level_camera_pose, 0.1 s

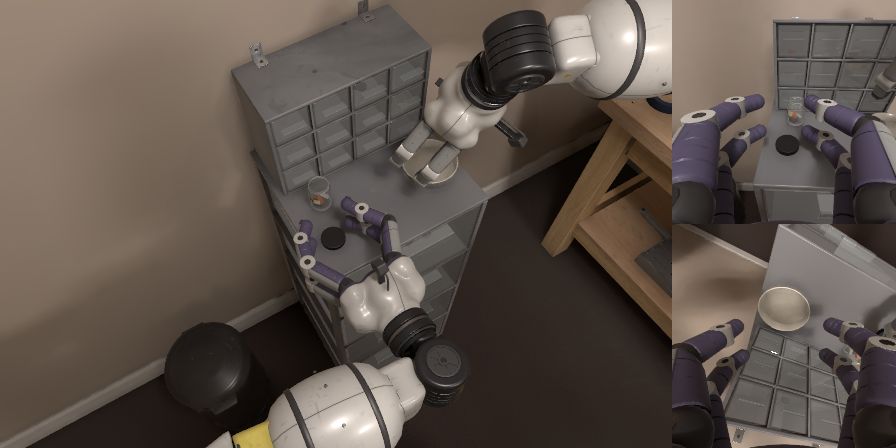R 143 791 671, -21 91 36, -61 16 -77, 132, tips 30 -79 234, 29 79 235, -29 78 235, -29 -78 235. L -63 835 496, -51 10 85, 86 0 51, 64, tips 29 45 235, 29 -45 234, -29 -45 235, -29 45 234. Camera 915, -6 86 52, 100 6 0
R536698418479591536439516423132t500500500i500500500m500500500r500500500 L484709374449510585586500551064t500500500i500500500m500500500r500500500

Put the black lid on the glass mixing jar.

R536696417480592534456522413131 L484710375450513585586500551064
